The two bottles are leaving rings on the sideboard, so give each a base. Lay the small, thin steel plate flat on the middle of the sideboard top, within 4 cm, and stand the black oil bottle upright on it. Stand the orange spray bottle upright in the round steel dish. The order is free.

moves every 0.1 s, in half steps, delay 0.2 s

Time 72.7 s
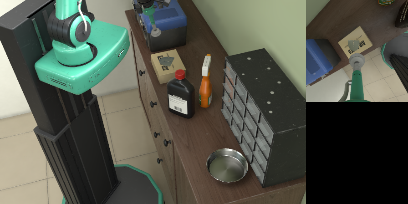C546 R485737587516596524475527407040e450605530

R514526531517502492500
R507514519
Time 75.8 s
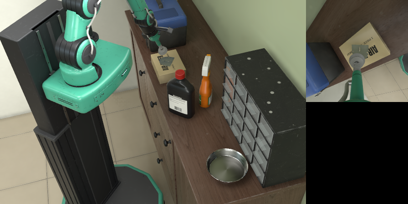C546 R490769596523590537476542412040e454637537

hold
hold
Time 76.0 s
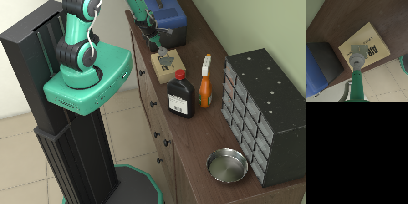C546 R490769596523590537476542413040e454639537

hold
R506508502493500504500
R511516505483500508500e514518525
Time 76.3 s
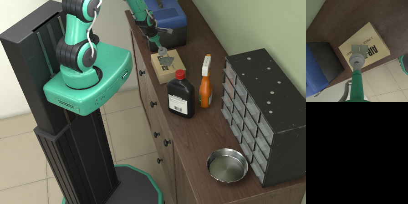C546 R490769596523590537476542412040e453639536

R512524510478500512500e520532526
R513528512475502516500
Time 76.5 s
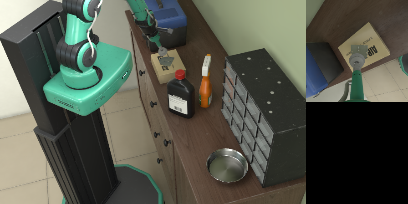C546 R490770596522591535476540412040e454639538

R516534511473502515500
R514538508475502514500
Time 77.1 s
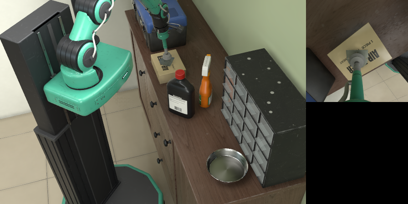C546 R494781600507599510470512405040e461655547

R501518498
R501514498500500500460
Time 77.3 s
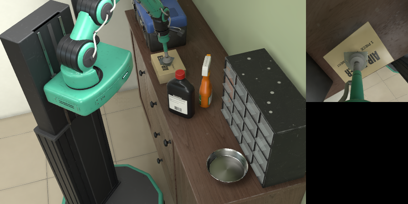C546 R494786600507599510470511405040e462658549

R501510498
hold
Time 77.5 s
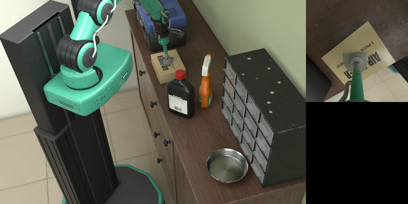C546 R494788600507599510470512405040e462659549

hold
hold
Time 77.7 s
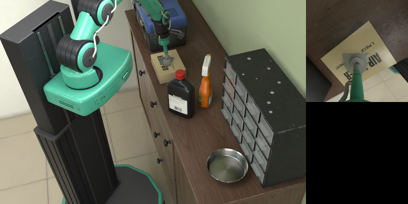C546 R495789600507599510470511405040e462660549

hold
hold
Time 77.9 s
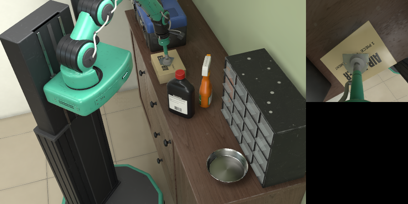C546 R494789600507599510470511405000e462661550

hold
hold
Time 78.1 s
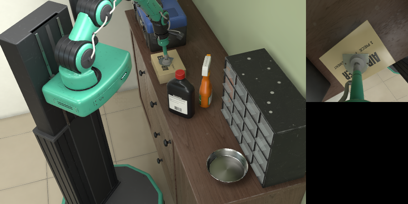C546 R494789600507599510470511405000e463661550

R502500501
hold
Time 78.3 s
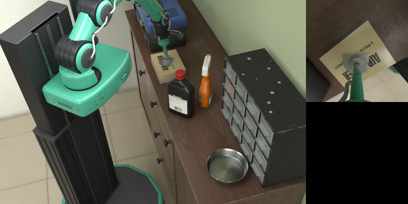C546 R494789600507599510470512405000e463661550

hold
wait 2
R503502503
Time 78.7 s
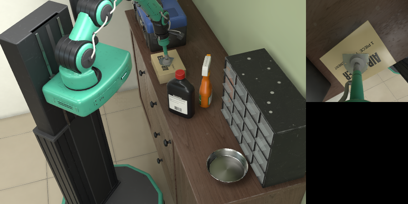C546 R494789600507599510470512405000e463661550

hold
hold
hold
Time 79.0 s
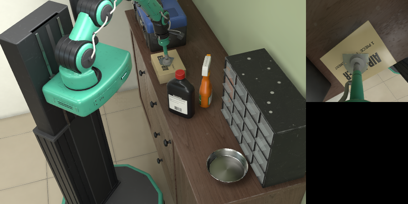C546 R494789600507599510470512405000e463661550

R502502501500500500530
hold
hold
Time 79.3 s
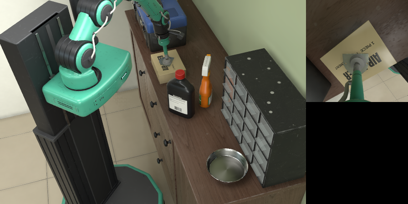C546 R494789600507599510470512405000e463661550

hold
hold
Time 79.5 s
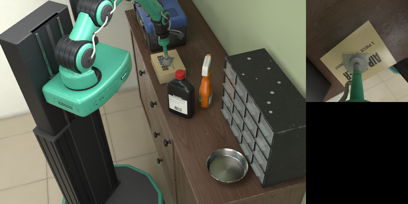C546 R494789600507599510470511405040e463661550

hold
hold
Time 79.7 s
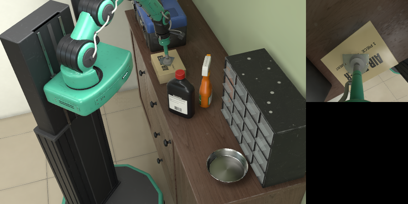C546 R495790601507599510470511405040e463661550

hold
R499494496
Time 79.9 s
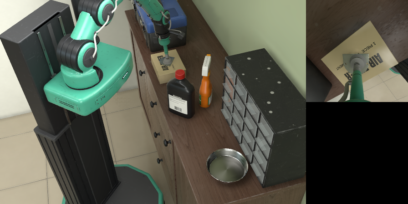C546 R495789601507599510470512405040e462661550

R501482498
R492476514
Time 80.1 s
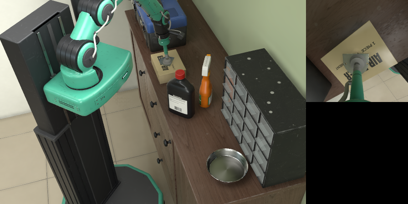C546 R495789601507599510470511405040e462661550

R477480543
R473494553
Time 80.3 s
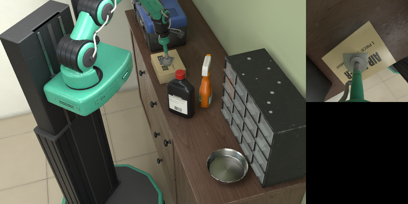C546 R494787601507599510470511405040e462660549

R478508540
R488516521
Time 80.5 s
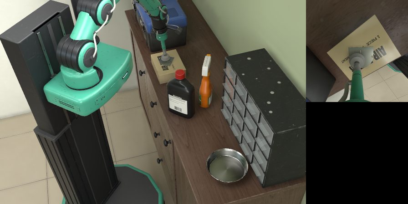C546 R491785607507599510471512405040e460660551

R494518507
R499516498502500501460
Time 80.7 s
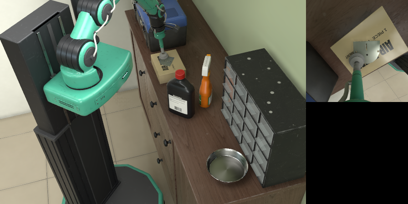C546 R489787611507599510470511405040e458662553

hold
R499504496
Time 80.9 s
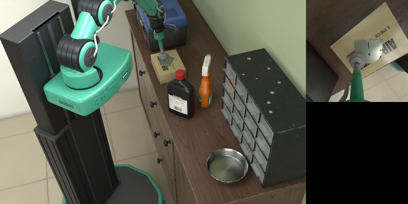C546 R489789612507599510470511405040e458664554

hold
hold
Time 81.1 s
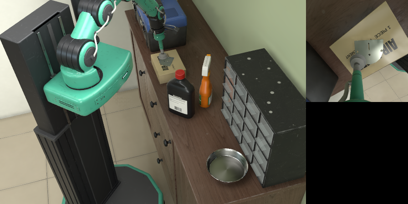C546 R489789611507599510470512405000e458665554

hold
hold
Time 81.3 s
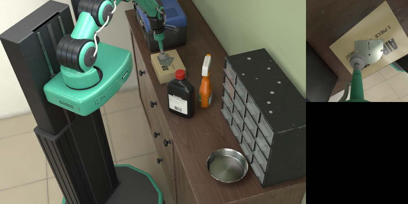C546 R489789611507599510470512405000e458665554

hold
R501500496501500498540
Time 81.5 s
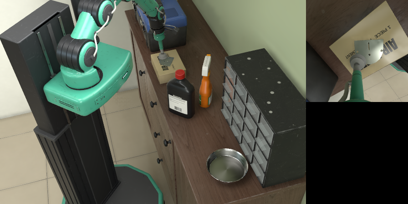C546 R489789611506599510470512405000e458665554

hold
hold
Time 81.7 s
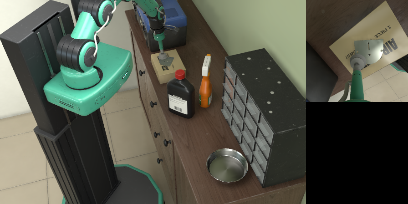C546 R489789611507599510470512405000e458665554

hold
hold
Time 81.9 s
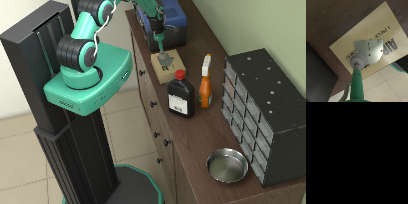C546 R489789611507599510471512405040e458665554

hold
R499494498
R499480498
R507474481
